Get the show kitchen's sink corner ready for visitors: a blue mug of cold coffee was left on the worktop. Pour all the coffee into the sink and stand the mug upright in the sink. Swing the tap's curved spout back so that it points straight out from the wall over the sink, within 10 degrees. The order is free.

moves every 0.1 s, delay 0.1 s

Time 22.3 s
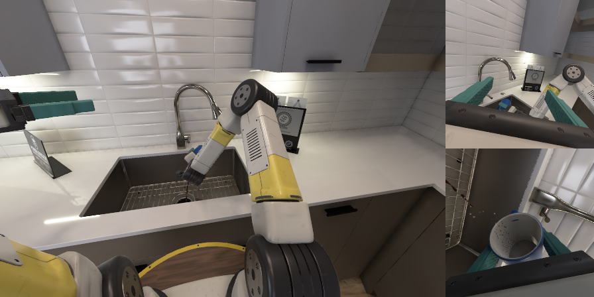C529 R467619445490526596440422515077e524530369 L417524353562507578578506437110e442489252

hold
R501498499
hold
R502498499
hold
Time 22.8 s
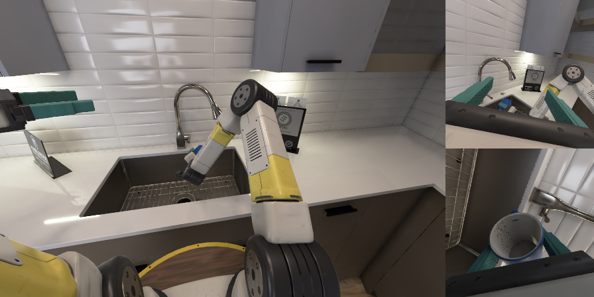C529 R467619445490526596440422515077e524530368 L417524353562507578578506437110e442489252

hold
hold
R498499500499501501500
R494500500498501503500e501505503
R488503499497502507500
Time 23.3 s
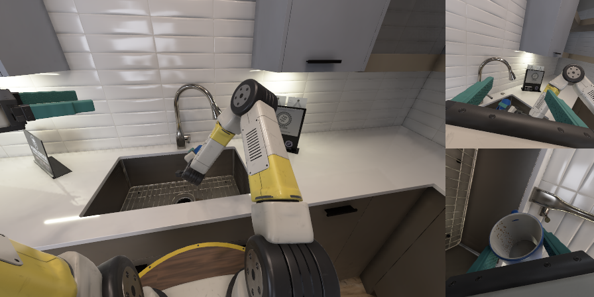C529 R466619445490528596441421517077e524530369 L417524353562507578578506437110e442489252

R484505500495503511500
R477506500493504514500
R475506500492505515500
R474507499492505515500
R474507499492505516500
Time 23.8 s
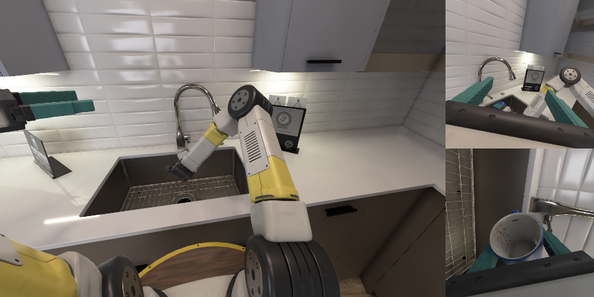C529 R454623446490538592465412532077e521535372 L417524353562507578578506437110e442489252

R473507500492505516500
R473506500492505516500
R473506499492505516500
R474506500492505516500
R473507500492505516500
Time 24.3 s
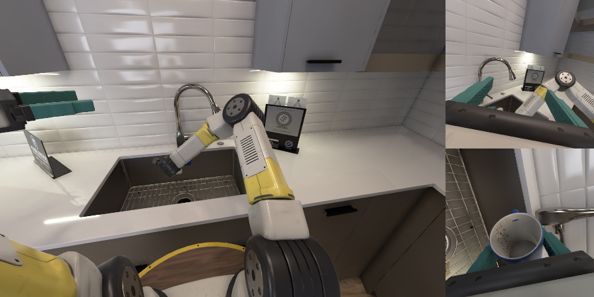C529 R439628446486549586496413549077e518542375 L417524353562507578578506437110e442489252

R473506500492505516500e495520508
R473506499492505515500
R475507499492505515500
R476510499492504516500
R478513500492505516500
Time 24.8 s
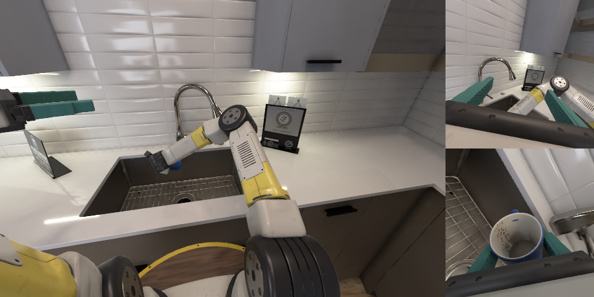C529 R424633447479557580526425561077e514552379 L417524353562507578578506437110e442489252

R482517500492505516500
R485520499492505516500
R488524499492505516500
R488525499492505516500
R489525499492505516500e506536507
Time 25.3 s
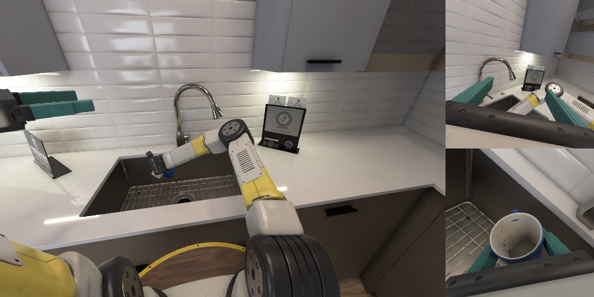C529 R415646447469561573552447567077e515566382 L417524353562507578578506437110e442489252

R489525499492505516500
R489525499492505516500
R488525499492505516500
R488525499492505516500
R489524499492505516500
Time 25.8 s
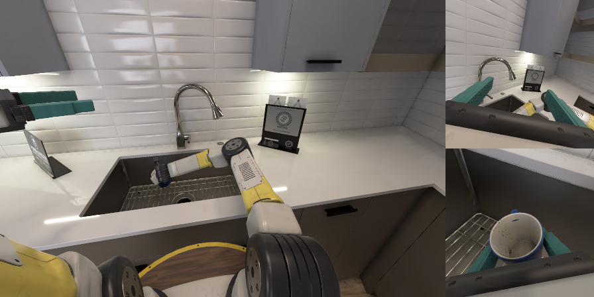C529 R408660447457561566571477567077e517586384 L417524353562507578578506437110e442489252

R490523499493505515500
R492523499494504513500
R493521499496503509500
R496519499498502506500
R499514499499501503500
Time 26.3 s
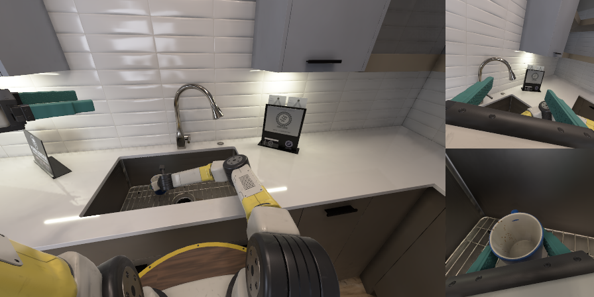C529 R403673447450558564578499563077e517602383 L417524353562507578578506437110e442489252

R501509499
R501504499
R501502498500500500533
R501499499
hold
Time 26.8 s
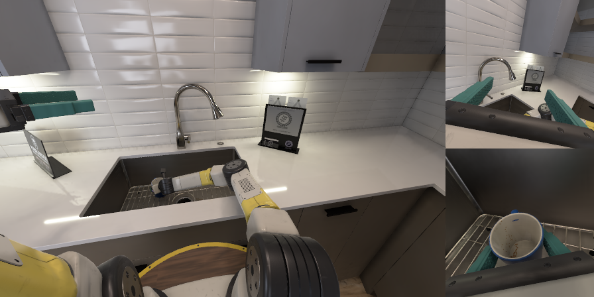C529 R403676447449558564578500562077e517604382 L417524353562507578578506437110e442489252

hold
hold
hold
hold
hold
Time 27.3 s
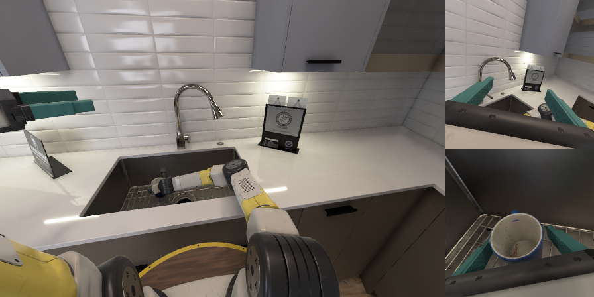C529 R403676447449558564578500562110e517604383 L417524353562507578578506437110e442489252

hold
R502494498
R503488496
R505479494
R507471493
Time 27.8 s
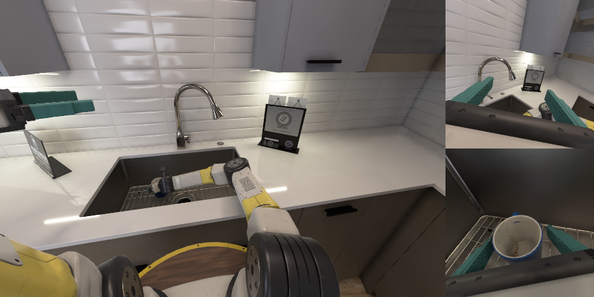C529 R404671446449558564578500562110e519601383 L417524353562507578578506437110e442489252

R509463492
R512458491e518474504
R518456493
R523456495500501500500
R527456498
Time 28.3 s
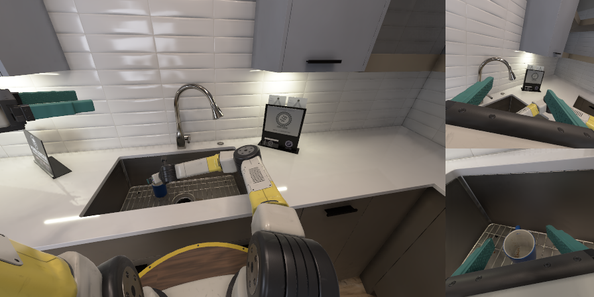C529 R412649442450558564579500562110e530586385 L417524353562507578578506437110e442489252

R531456500500501501500
R534456501501502501500
R534455501
R534455501500502500500e531468491
R534455502500502500500
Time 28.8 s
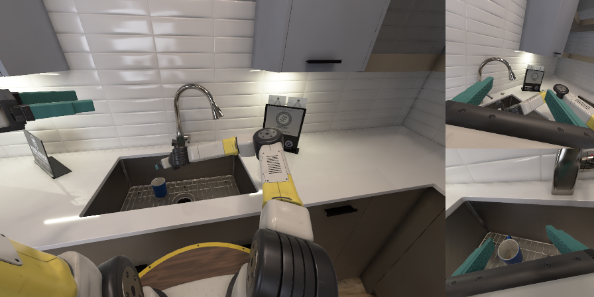C529 R429625442451557566580500559110e547568382 L417524353562507578578506437110e442489252

R534456502501502500500
R533456501
R533456501501501501500
R534455501500502501500e527470480
R534456501500502500500e525471478
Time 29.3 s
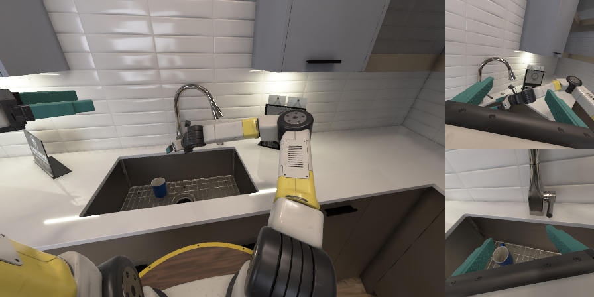C529 R448602443453555568582500557110e563550372 L417524353562507578578506437110e442489252

R533456501501502500500e523470476
R533456501e522471474
R533456501500502501500e521474473
R534455501500502501500e520476473
R534455501501502500500e518479473
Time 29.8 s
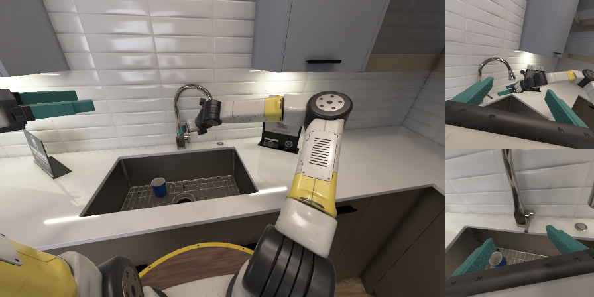C529 R466578444455554570584500554110e576534358 L417524353562507578578506437110e441489252

R533456501
R532457502501501500500
R531457506501502501500
R527457510501502501473e508497491
R522459518
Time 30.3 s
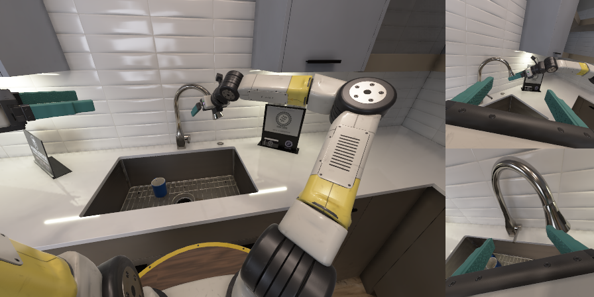C529 R482554447456553573586500551110e583527346 L417524354562507578578506437110e441489253

R517462525
R512466528
R508471527
R505480520 L500499498
R504487512
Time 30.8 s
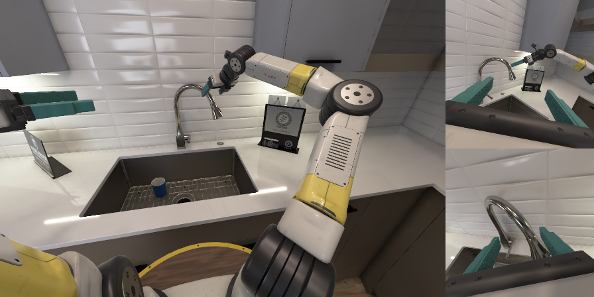C529 R489538461456553572586500552083e577529352 L417524354562507578578506437110e441489252

R503493505
hold
hold
hold
hold
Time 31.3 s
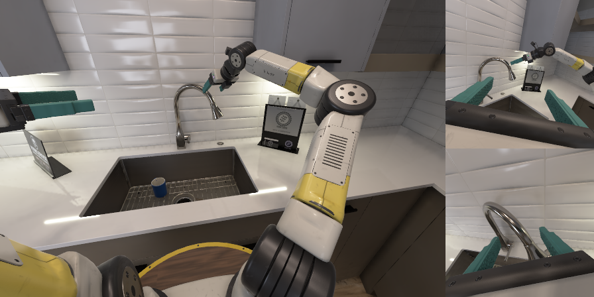C529 R489536463456553573586500551083e577529353 L417524353562507578578506437110e442489252

R499499499
hold
hold
R500499498
hold
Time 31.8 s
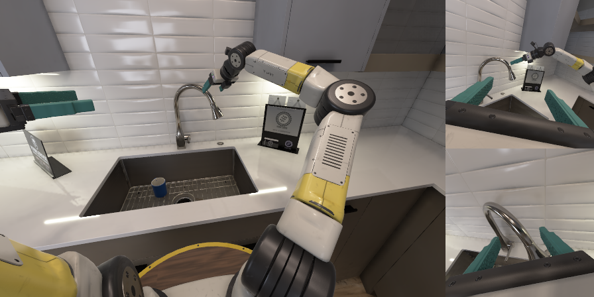C529 R489536463456553573586500551083e576529353 L417524353562507578578506437110e441489252

R500500499
R498502503
R494506507
R490511514
R486514521500500500460
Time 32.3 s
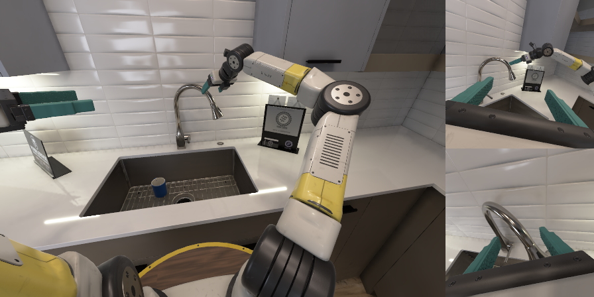C529 R486539466456553573586500551083e574531356 L417524353562507578578506437110e441489252

R484516523500500500460
R485516521500500500460
R488512515
R491509508501501500471
R494504498
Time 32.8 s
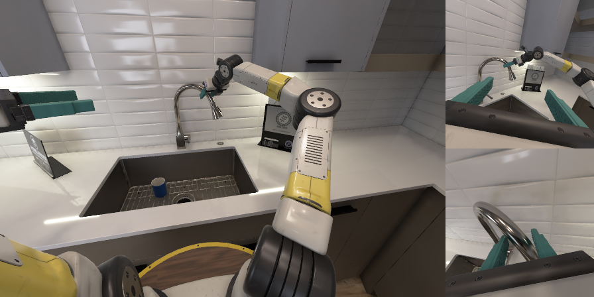C529 R480547476457553573586500551043e566535364 L417524353562507578578506437110e442489252

R492503490500501500500e500500500
R488501481499502500500
R484500473499502500500 L500500499
R479499468500503500500
R476499466499504500500
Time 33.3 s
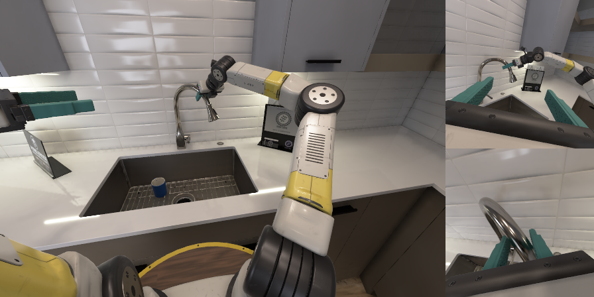C529 R473548466460554574588500547042e566529360 L417524353562507578578506437110e441489252

R472499467499503500500
R470499470499503500500
R467500473499502500500
R465499476500502500500e477492502
R466499480500502500500e474495505
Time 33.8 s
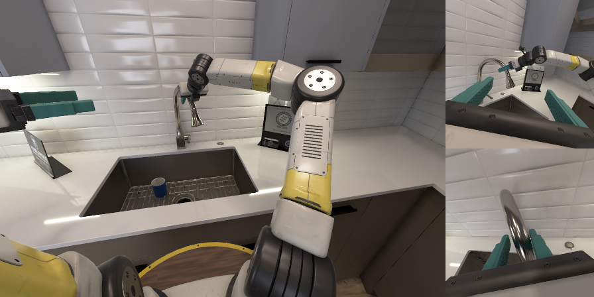C529 R456548451464554576590500543042e557521356 L417524354562507578578506437110e442489252

R466499483500502500500e472496506
R471499487500502500500
R477499491
R486499495500501500500
R493499497
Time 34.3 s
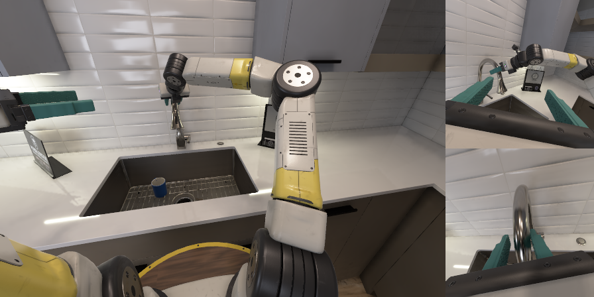C529 R442548446467555577592500540042e545519358 L417524353562507578578506437110e442489252

R498499498
hold
hold
hold
hold
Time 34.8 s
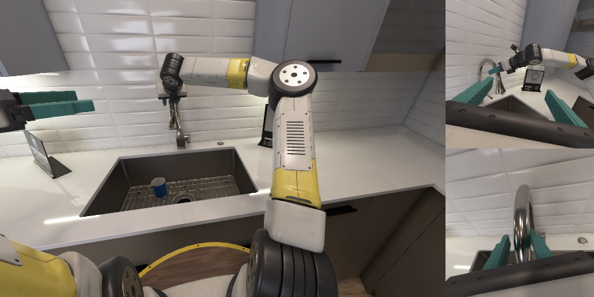C529 R441548445467555577592500540042e544519358 L417524353562507578578506437110e442489252

hold
hold
R503499497500500500540
R505499493500500500540
R510497485500500500540
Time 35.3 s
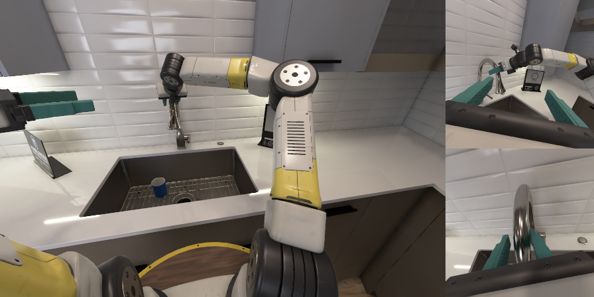C529 R442548444467555577592500540041e545518358 L417524353562507578578506437110e442489252

R514495476500500500540
R517493464500500500540e521486479
R519492456500500500540e523483473
R520492452500500500530e523482468
R519493453e522484468
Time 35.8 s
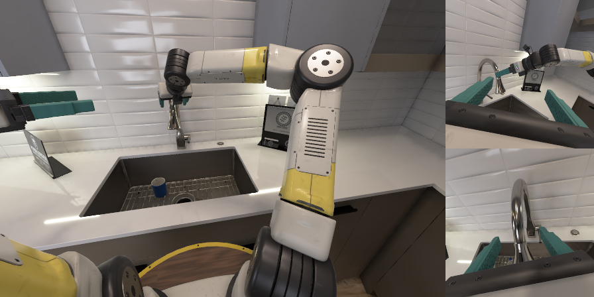C529 R451544425466554577592500540081e557509344 L417524353562507578578506437110e442489252

R515494463e516489476
R510496475
R505498487
R502499495
hold
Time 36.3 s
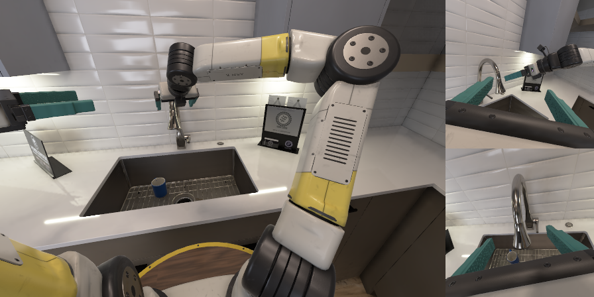C529 R455543414467554577592500540110e562506336 L417524354562507578578506437110e441489253

hold
hold
hold
hold
hold
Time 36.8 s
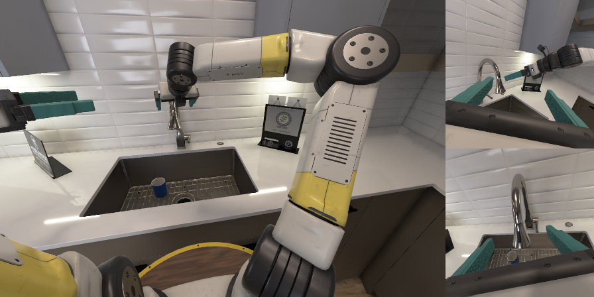C529 R455543413467555577592500540110e562506336 L417524354562507578578506437110e442489253

hold
hold
hold
hold
hold
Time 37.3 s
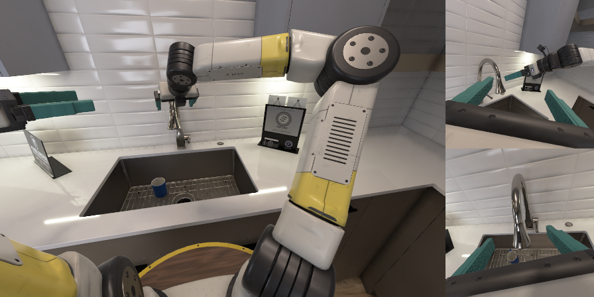C529 R455543413467555577592500540110e562506336 L417524354562507578578506437110e442489253

hold
hold
hold
hold
hold
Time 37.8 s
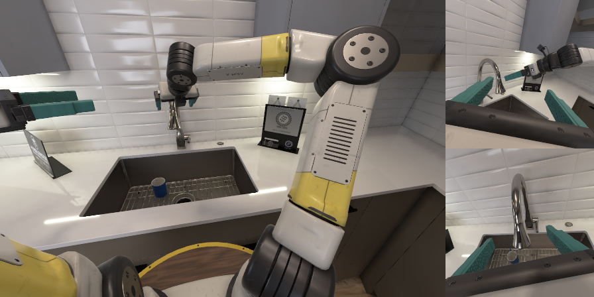C529 R455543413467555577592500540110e562506336 L417524354562507578578506437110e442489253

done
